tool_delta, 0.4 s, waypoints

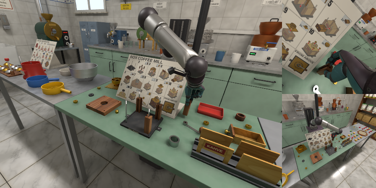R 256 323 574, 1 100 0, 53 0 85, 18, tips 16 31 124, 23 65 125, 6 64 125, -10 40 61, -21 39 55. Base. Camera 419, 2 45 89, 100 -4 0

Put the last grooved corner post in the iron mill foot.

R529414441500500553485t501517494i499491497m499490496r500501496l500501498 B500500500
